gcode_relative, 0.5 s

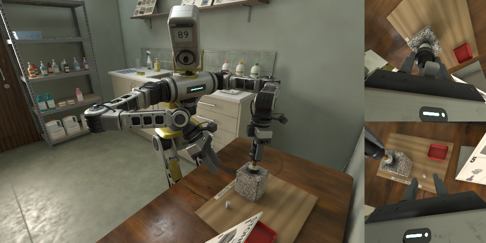R 475 -185 213, 49 36 -80, 60 -80 0, 40. L 494 5 206, -1 0 -100, 80 -61 -1, 48. Base. Camera 871 -566 626, -77 48 -41, 54 84 -2

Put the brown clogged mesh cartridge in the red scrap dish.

T1 G91 G1 X4.9 Y44.9 Z2.1
T2 G91 G1 X-21.9 Y100.3 Z6.1 A0.0 B0.0 C0.0 S38.1
